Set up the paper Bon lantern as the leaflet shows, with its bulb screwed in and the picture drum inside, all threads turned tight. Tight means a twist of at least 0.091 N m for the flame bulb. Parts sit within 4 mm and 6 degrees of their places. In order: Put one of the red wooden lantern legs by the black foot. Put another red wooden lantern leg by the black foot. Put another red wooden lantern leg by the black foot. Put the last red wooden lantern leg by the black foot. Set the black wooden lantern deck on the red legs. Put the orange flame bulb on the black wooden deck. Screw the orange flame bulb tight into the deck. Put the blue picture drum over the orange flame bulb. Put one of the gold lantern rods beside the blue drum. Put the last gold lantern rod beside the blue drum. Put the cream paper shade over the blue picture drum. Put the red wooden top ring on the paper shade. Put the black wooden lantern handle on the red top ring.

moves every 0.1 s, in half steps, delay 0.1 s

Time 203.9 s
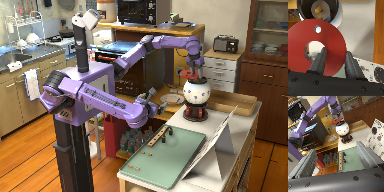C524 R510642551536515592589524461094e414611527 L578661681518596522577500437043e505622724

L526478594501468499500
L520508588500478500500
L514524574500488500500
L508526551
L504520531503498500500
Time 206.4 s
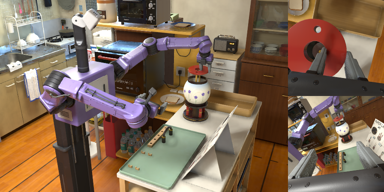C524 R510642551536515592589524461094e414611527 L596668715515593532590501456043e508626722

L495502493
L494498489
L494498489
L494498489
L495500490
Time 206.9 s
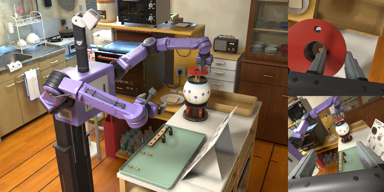C524 R510642551536515592589524461094e414611527 L595669713515593532590501456043e508627723

L495504493
L498510496
L499514499499500501500
L500514500
L499512501494500503500
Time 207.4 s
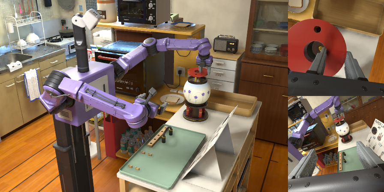C524 R510642551536515592589524461094e414611527 L595671712515594532590501456043e508627723

L499512501492500503500
L499512501490500505500
L499514499490500505500
L499518499493502502500
L499524499496502502500
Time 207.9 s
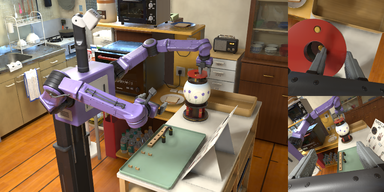C524 R510642551536515592589524461094e414611527 L595674712512596526590501456043e509629724

L497526500
L497526500
L499522499
L499518499
L499510499
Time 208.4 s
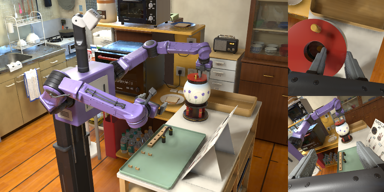C524 R510642551536516592589524461094e414611527 L594680712512596525590500456043e509632725

hold
hold
L500502500500500500519
hold
hold
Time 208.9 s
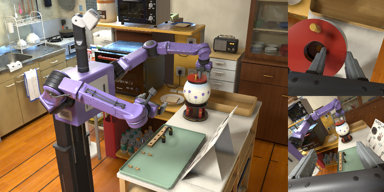C524 R510642551536515592589524461094e414611527 L594681712512596525590500455060e509632726

hold
L500496500
L500484500
L499466499
L497442497
L490422491500500500472
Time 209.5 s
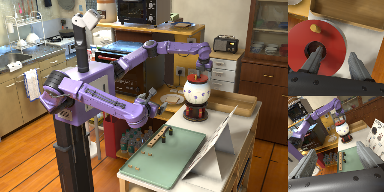C524 R510642551536515592589524461094e414611527 L594679712512596525590500455062e509631725

L470424470501502501500
L451440447504502501500
L434482430506502503500
L427522423506502503500
L425552422506502503500
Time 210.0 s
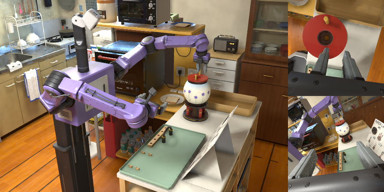C524 R510642551536515592589524461094e414611527 L587665703512596526589501454034e506625725

L425560422506502503500
L425562422506502503500
L424562420506502503500
L425562419506502503500
L425562419504502504500
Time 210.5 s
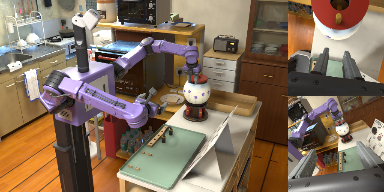C524 R510642551536516592589524461094e414611527 L570677686512594531588505453034e505628728

L427562420503502503500
L425562422503502503500
L425562422504502501500
L425562422506502503500
L424562420506502503500
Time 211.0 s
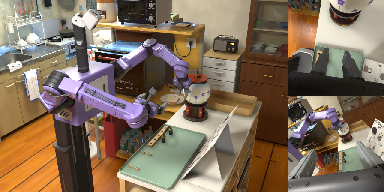C524 R510642551536516592589524461094e414611527 L554691668511593535587508452034e509628722

L424562420504502504500
L427564420503502503500
L428566424503502503500
L439574434503502503500
L449580446501502501500
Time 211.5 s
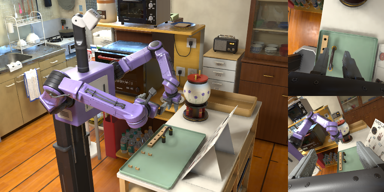C524 R510642551536515592589524461094e414611527 L537705650510591540586512451034e517629707

L466578463
L479570478499502501500
L490554491
L494538497499500501500
L496520499
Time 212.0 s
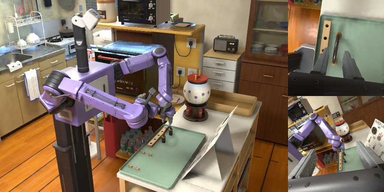C524 R510642551536515592589524461094e414611527 L530721642510591541586513450034e522636695

L499508499
hold
L500500500
hold
L500502503
L502514507
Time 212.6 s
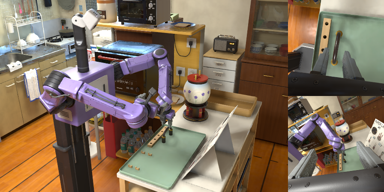C524 R510642551536515592589524461094e414611527 L530723642510591541586513450034e523637695

L503528511
L505544518
L505552521501500499500
L505546521
L504534517
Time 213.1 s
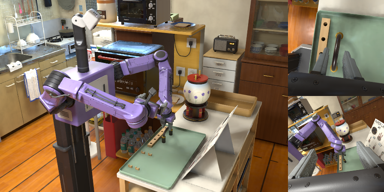C524 R510642551536515592589524461094e414611527 L530730644510591541586513450034e524640696

hold
L500506503
hold
L500500500500502500466
hold
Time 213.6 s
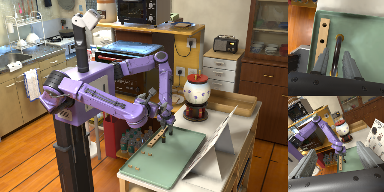C524 R510642551536515592589524461094e414611527 L531735647510591541586513450034e524642696

L500500500500500500500
hold
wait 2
L500484500
L500466500
L503436503
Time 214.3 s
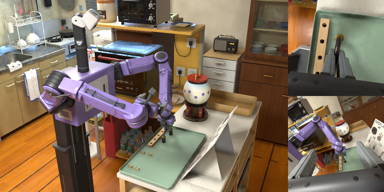C524 R510642551536515592589524461094e414611527 L531735647510590541586513450011e524642696

L508416510
L519396517
L530388527500498500500
L542388538501496501500
L550394546
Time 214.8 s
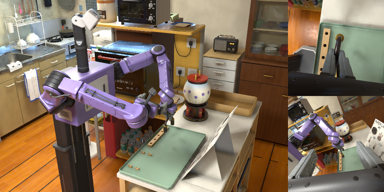C524 R510642551536515592589524461094e414611527 L534715649510591540586512450011e520633704

L561402552503496500500
L565406556503496500500
L568406559503494500500
L568406559
L568408559503496500500
